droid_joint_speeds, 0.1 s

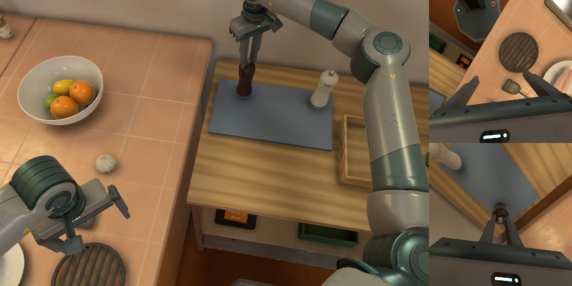R joints 103 42 -102 62 -80 91 -154, 738 -419 196, 0 0 -100, 11 99 0, 26. L joints 105 45 -84 122 -72 98 -101, 482 200 258, 0 0 -100, 0 100 0, 128. Torso joints 680. Base. Camera 183 100 988, 40 -28 -87, -56 -83 1

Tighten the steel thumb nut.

[0.02, 0.00, -0.02, 0.06, -0.06, -0.02, 0.00, 0.80, 0.00, 0.00, 0.00, 0.00, 0.00, 0.00, 0.00, 0.00, 0.000, 0.000, 0.000, 0.00]
